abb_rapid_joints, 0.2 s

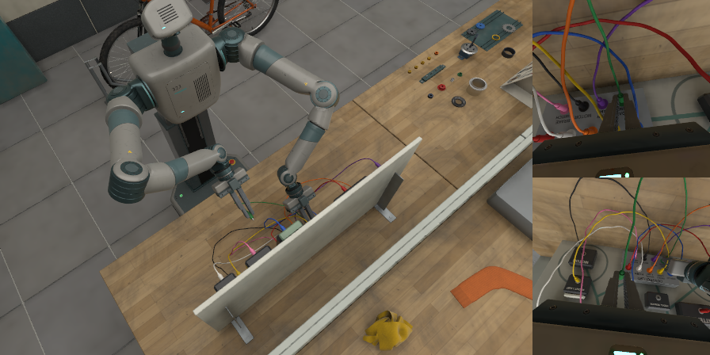R joints 111 23 -126 132 -138 76 -57, 608 -98 1090, 71 0 -71, 0 100 0, 12. L joints 87 22 -125 95 -153 57 -70, 754 116 906, 70 0 -71, 1 100 0, 12. Torso joints 819. Base. Camera 1092 -350 2341, -39 28 -88, 61 79 -3
T_ROB_R: MoveAbsJ [110.7,22.5,-125.9,131.6,-138.5,76.0,-56.9], vmax, fine, tool0;
T_ROB_R: g_MoveTo 11.6;
T_ROB_L: MoveAbsJ [86.7,21.8,-125.1,95.5,-152.9,57.0,-70.3], vmax, fine, tool0;
T_ROB_L: g_MoveTo 11.6;
Set_torso [818.7];
Set_base [0.0,0.0,0.0];

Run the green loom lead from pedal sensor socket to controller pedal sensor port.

T_ROB_R: MoveAbsJ [110.6,22.5,-125.9,131.3,-138.5,75.8,-57.1], vmax, fine, tool0;
T_ROB_R: g_MoveTo 0.0;
T_ROB_L: MoveAbsJ [86.3,21.4,-124.9,93.2,-153.6,56.3,-70.5], vmax, fine, tool0;
T_ROB_L: g_MoveTo 0.0;
